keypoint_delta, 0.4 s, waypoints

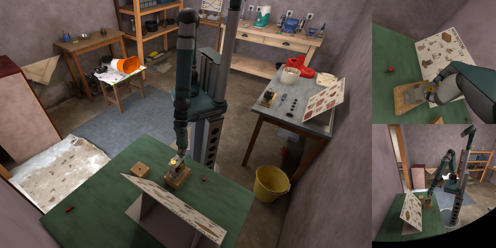R -10 708 583, -13 99 -1, 7 0 -100, 9, tips 16 30 124, 16 62 125, 6 45 63. Base. Camera 883, 1 67 75, 100 -2 0

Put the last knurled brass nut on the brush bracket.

R500506500501500492500500510t501509498i501491497m500500500 B500500500
